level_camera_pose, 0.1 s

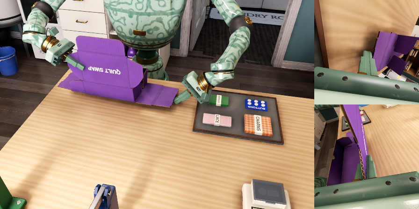R -272 572 932, 84 45 -30, -33 -1 -94, 2. L 83 690 881, -70 70 10, -67 -70 25, 0. Base. Camera 1588, 0 63 78, 100 -1 0
R432643483584545470467499406002 L521673470430570510433430525000 B500500500

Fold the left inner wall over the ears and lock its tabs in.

R432645483584544470467500406000 L517669471430570510433430525015
